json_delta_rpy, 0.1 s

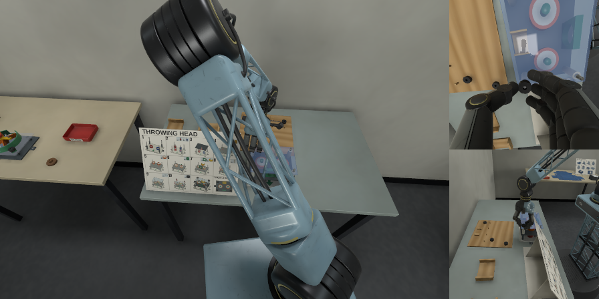R 611 -13 972, 0 0 -100, -92 39 0, 23, tips 0 -23 176, 30 15 176, 0 23 178, -30 15 176. Base. Camera 15 194 1714, 61 -8 -79, -12 -99 0

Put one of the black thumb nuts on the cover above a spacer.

{"arm": {"grip": 0.16, "index": {"index_x": 0.0, "index_y": 1.0, "index_z": 0.0}}}
